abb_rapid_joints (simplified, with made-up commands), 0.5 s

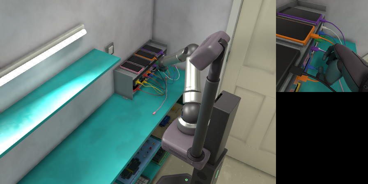R joints 57 56 26 80 91 -24 -54, 586 -449 930, 47 7 -88, 4 -100 -5, 9, tips 17 29 106, 18 64 108, 7 43 74, -10 40 66, -22 39 60. Torso joints 725. Base. Camera -342 1022 2165, 46 -61 -64, -79 -61 1
MoveAbsJ [56.7,56.3,26.0,79.6,91.3,-23.6,-53.6], v10, fine, tool0;
g_MoveTo 9.5;
Set_thumb [17.5,29.4,106.4];
Set_index [17.6,64.5,107.5];
Set_middle [6.5,43.3,73.7];
Set_ring [-10.1,40.3,66.2];
Set_little [-21.6,39.2,59.6];
Set_torso [725.4];
Set_base [0.0,0.0,0.0];

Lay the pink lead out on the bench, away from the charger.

MoveAbsJ [58.9,46.4,21.1,94.6,83.1,-26.9,-33.5], v200, fine, tool0;
g_MoveTo 13.9;
Set_thumb [17.5,26.4,106.4];
Set_index [17.6,67.5,107.5];
Set_middle [6.5,43.4,73.9];
Set_ring [-10.1,40.3,65.6];
Set_little [-21.1,39.3,58.9];
